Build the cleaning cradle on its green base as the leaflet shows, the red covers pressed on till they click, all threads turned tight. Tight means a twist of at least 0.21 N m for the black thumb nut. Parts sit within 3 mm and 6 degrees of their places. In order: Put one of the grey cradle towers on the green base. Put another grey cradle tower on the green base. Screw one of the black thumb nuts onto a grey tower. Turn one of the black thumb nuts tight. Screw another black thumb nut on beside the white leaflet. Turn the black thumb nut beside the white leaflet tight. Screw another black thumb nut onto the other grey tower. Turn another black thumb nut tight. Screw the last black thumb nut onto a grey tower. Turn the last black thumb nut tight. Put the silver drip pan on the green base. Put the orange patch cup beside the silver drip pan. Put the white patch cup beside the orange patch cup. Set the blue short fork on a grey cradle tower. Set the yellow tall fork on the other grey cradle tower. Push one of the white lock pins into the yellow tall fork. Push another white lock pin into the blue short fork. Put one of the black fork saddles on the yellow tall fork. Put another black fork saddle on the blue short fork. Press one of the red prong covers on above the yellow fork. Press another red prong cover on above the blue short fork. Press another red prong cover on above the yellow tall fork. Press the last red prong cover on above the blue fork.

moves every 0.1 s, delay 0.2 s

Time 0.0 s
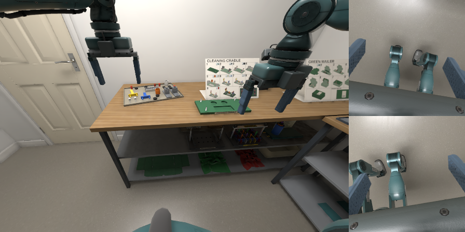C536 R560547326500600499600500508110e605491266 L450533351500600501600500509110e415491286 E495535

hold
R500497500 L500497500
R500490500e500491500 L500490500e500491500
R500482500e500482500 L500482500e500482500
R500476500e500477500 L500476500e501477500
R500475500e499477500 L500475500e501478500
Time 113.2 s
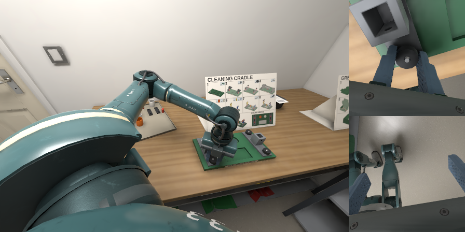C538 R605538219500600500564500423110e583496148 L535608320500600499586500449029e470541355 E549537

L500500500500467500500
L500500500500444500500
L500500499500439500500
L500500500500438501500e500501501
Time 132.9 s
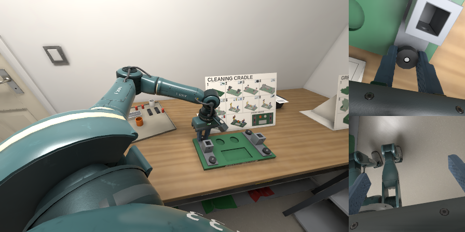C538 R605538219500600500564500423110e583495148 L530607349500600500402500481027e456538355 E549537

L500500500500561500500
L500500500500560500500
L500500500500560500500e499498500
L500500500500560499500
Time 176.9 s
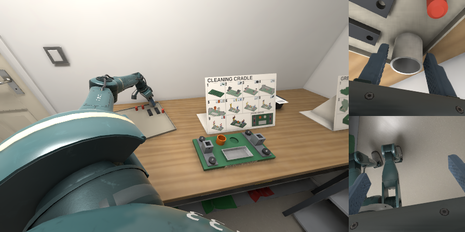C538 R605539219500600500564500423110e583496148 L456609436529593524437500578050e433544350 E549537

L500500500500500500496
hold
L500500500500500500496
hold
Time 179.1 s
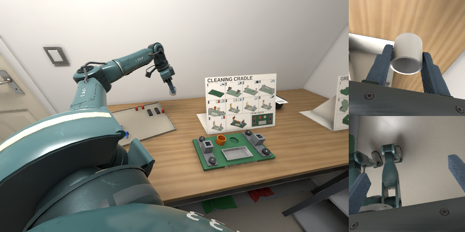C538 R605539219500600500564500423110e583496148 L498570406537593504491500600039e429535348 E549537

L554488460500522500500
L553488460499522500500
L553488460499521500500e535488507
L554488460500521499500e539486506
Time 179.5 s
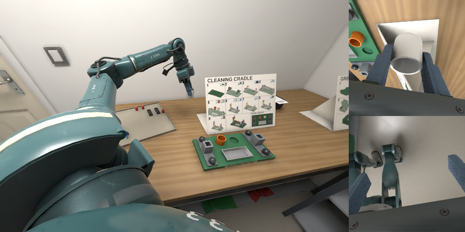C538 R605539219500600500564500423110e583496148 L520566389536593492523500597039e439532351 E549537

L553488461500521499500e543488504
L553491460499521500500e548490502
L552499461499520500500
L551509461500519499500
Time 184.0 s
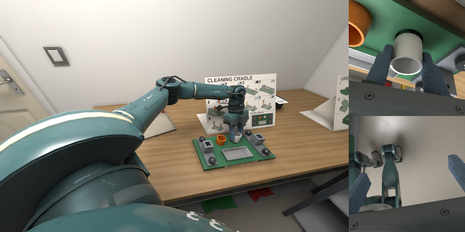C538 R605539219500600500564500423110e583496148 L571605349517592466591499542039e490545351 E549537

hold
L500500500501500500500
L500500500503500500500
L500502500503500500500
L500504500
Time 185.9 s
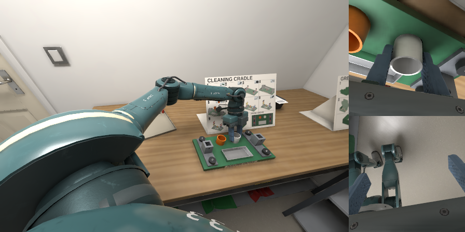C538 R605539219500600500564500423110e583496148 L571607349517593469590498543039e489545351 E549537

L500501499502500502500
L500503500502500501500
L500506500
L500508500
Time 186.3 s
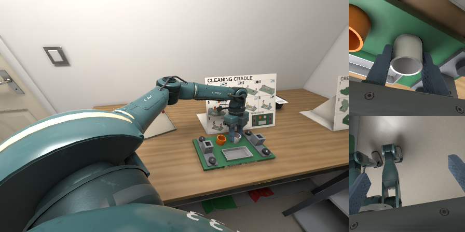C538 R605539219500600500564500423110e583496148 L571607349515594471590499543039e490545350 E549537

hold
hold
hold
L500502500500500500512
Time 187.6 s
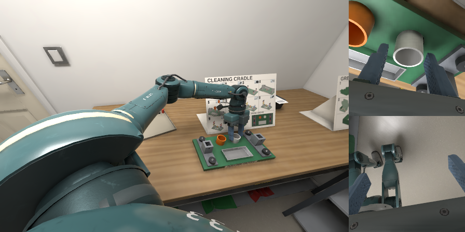C538 R605539219499600500564500423110e583496148 L570603349514595471590499543051e489543351 E549537

L432497519509501505500
L431500521510501505500
L431501521510501506534e442493497
L430503520511500506500
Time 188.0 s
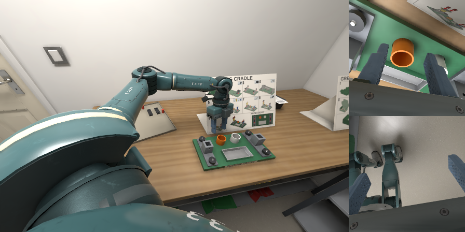C538 R605539219499600500564500423110e583496148 L546597355510598482591499542051e467538355 E549537

L432503517511500506500
L431503515511500506500
L431502512511501507500
L429502508512501507500
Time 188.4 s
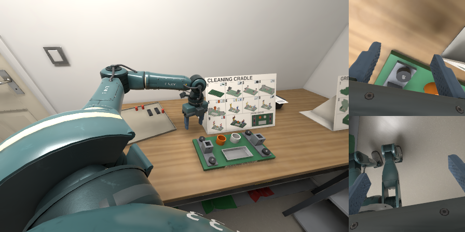C538 R605539219499600500564500423110e583496148 L517598364502600498591499542075e442537353 E549537

L430502505512500506500
L430502501512500506500
L431501498512500506500
L431501495511501506500e451513446
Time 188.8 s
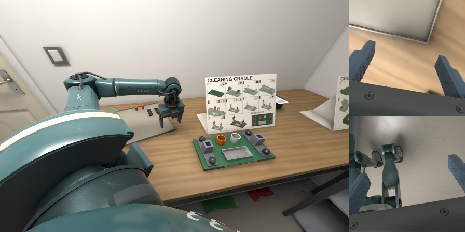C538 R605539219499600500564500423110e583496148 L488599367494599515591499541085e418541342 E549537

L431502493511500506500e455512439
L432503491510500506500e461510433
L432503491509500506500e466506427
L436505492508500504500e476502428
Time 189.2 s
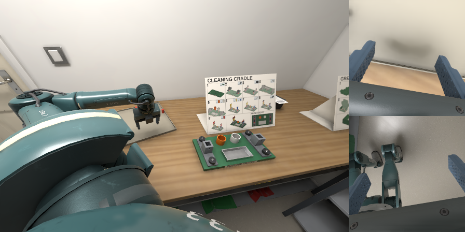C538 R605539219499600500564500423110e583496148 L459600366487594532591499541085e397546319 E549537

L442508494508500504500e484496435
L455511497506500503500e492495453
L471512499503500502500e496491474
L486508500
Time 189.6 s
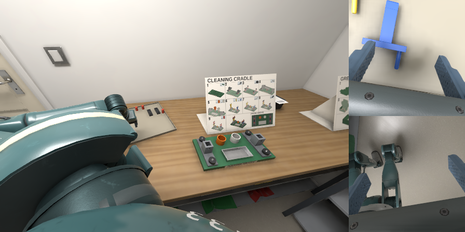C538 R605539219499600500564500423110e583496148 L432602363481588543592500540085e386547290 E549537

hold
L500500500
hold
L500501500
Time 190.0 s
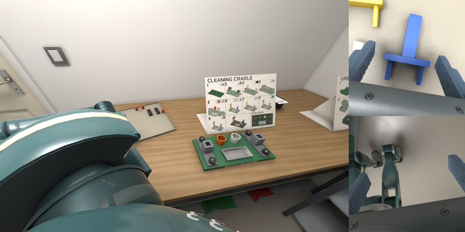C538 R605539219500600500564500423110e583496148 L424606362479587546592501540085e385545283 E549537

L502507501501499500500
L503513501e500495508
L503516501e500489511
L501516500
L500511500
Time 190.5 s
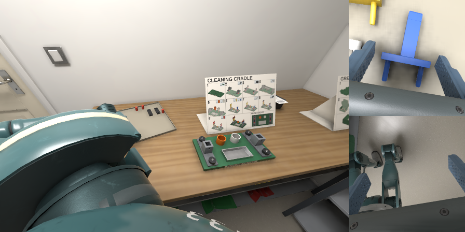C538 R605539219499600500564500423110e583496148 L425609363479586546591500541085e385544285 E549537

L500506500500500499460
L501502500500500499460
L500500499500500500460
L500500499500500500460
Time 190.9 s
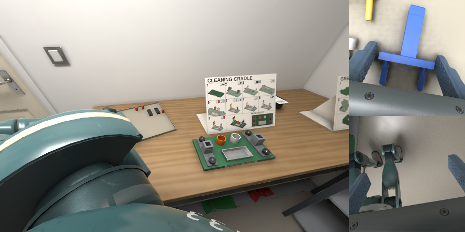C538 R605539219500600500564500423110e583496148 L425613363480586546591500541077e385543287 E549537

L500497500500500500490
L503486500499499500490
L509475499497498499490e500497504
L528473496494494497500e503501523
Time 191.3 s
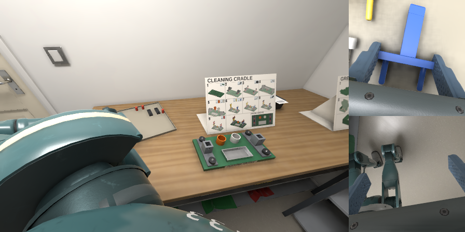C538 R605539219500600500564500423110e583496148 L425612363479586546591500541071e385542287 E549537

L547477493491491495500e509505546
L559482492488489494500e516507562
L562486491487488492500e524507565
L564488491487486491500e530504564
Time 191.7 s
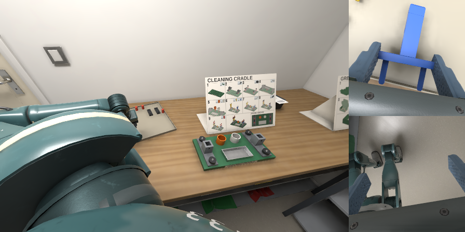C538 R605539219500600500564500423110e583495148 L439601360480591535587500550071e387542296 E549537

L565490490486485489500
L566491490486485488500
L566491490487485487500
L566490491487484486500
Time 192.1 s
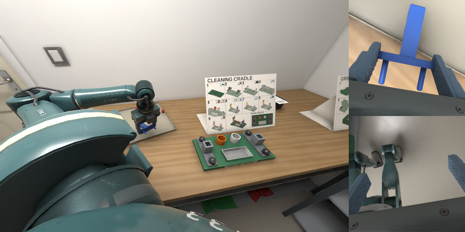C538 R605539219500600500564500423110e583496148 L466597356489599513575500566071e399544323 E549537

L567490491488484484500
L568490492489483483500
L568490492489483482500
L568489493490483481500
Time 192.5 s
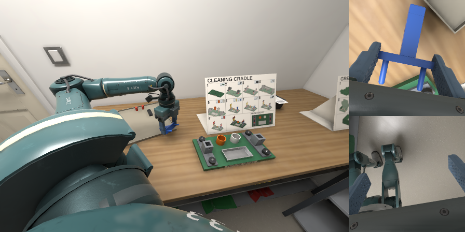C538 R605539219500600500564500423110e583496148 L494593352508599494558500581071e414541339 E549537

L568489494492483481500
L568488495493483480500e525495512
L568488496494483480500
L568487497496483480500
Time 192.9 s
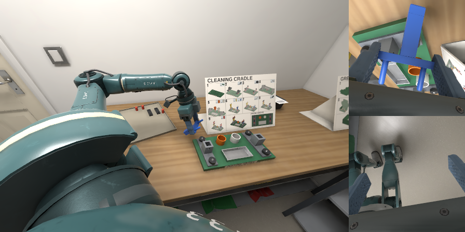C538 R605539219500600500564500423110e583496148 L523588349535592485537501593071e427539347 E549537

L568488497497483480500
L567487497498484480500
L566487497499485481500
L566488498500486482500e546499507
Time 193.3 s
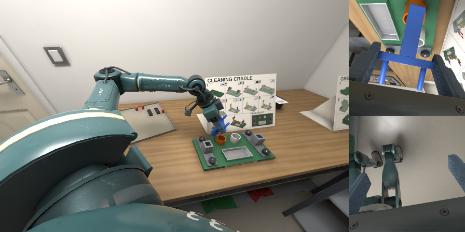C538 R605539219500600500564500423110e583496148 L551583347562578491513501599071e440538352 E549537

L565489499501487483500e549502505
L561491498502488485500
L554495498502490487500
L541502499502492490500
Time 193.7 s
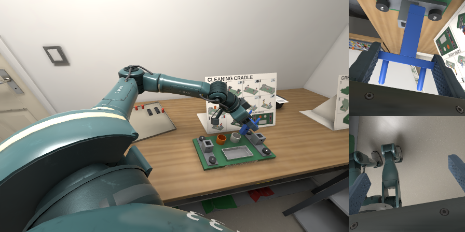C538 R605539219500600500564500423110e583496148 L579578345579561505494501600071e459538355 E549537

L527506501502495493500
L512505502501497496500
hold
L500499501
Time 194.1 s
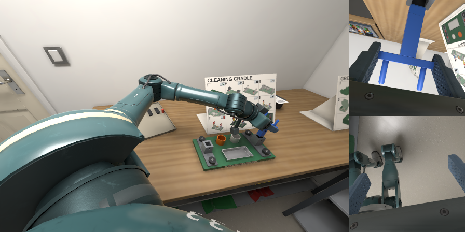C538 R605539219500600500564500423110e583496148 L594579344585551514484500599071e474544355 E549537

hold
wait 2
L500502500
L500504500
L500506501500501499500
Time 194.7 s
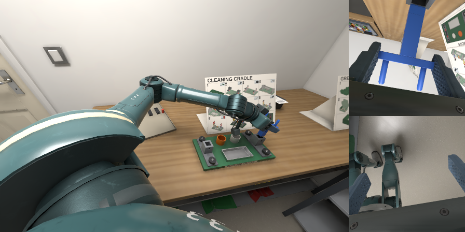C538 R605539219500600500564500423110e583496148 L595579344585550514483500599071e475545354 E549537

L500506501
L500506501
L500505500
L500505499
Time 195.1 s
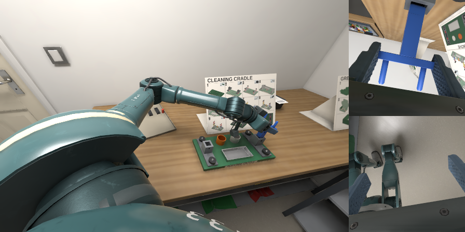C538 R605539219500600500564500423110e583496148 L595581345586550513484500599071e475547354 E549537

L500506499
L500507499499500500500
L500506499
L500505499
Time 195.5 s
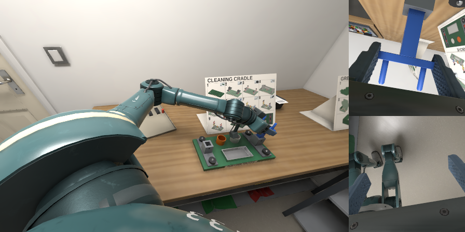C538 R605539219500600500564500423110e583496148 L595584345586550514484500599071e475548354 E549537

L500506499
L500506499e501499500
L500506499
L500505499
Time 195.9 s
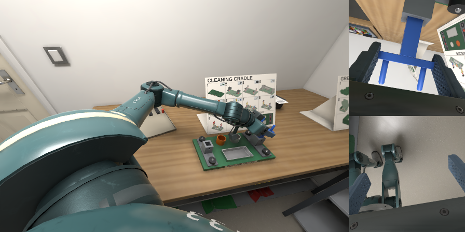C538 R605539219500600500564500423110e583496148 L595586345586550514484500599071e475550354 E549537

L500506499
L500506499
L500506499
L500506499
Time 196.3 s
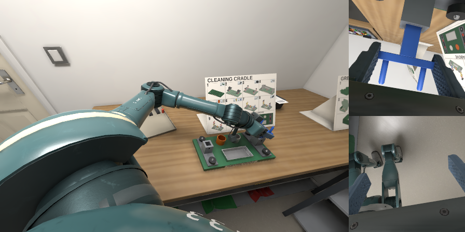C538 R605539219500600500564500423110e583496148 L595588345586550514484501599071e475551354 E549537

L500506499
L500506499
L500506499
L500506499
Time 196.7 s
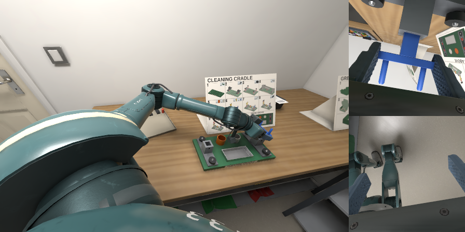C538 R605539219500600500564500423110e583496148 L595591345586550514484501599071e475552354 E549537

L500505499
L500503499
hold
hold
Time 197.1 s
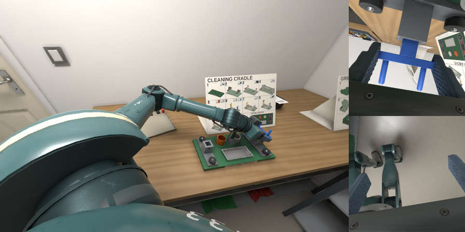C538 R605539219500600500564500423110e583496148 L595593345586549514484500599071e475554353 E549537

L500501499
L500501499500501501512
L500500498
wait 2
L499498501
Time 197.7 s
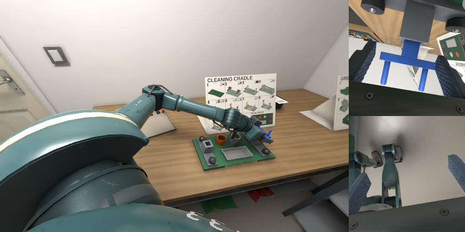C538 R605539219499600500564500423110e583496148 L595593344586550513485500599083e475553354 E549537

L497488501
L492478501499501502500
L473478503499504506500e476470506
L451486505499507511500e459465506
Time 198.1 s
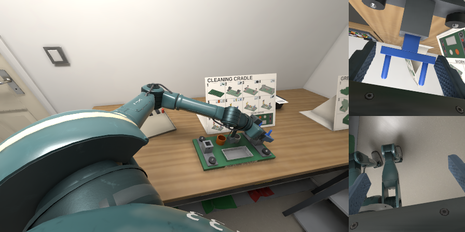C538 R605539219499600500564500423110e583496148 L594589344585550513485500599083e475552354 E549537

Re500500499 L438496505499509513500e450470502
L435502505499510515500
L434506505499510516500
L433508505500511517500
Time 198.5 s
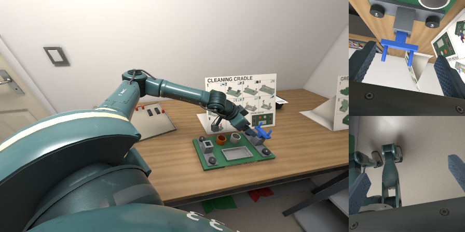C538 R605539219500600500564500423110e583496148 L574585346578563504495500600083e460540356 E549537

L432510505500512518500
L432509505501513519503
L432509506502513519500
L431509506503513520500
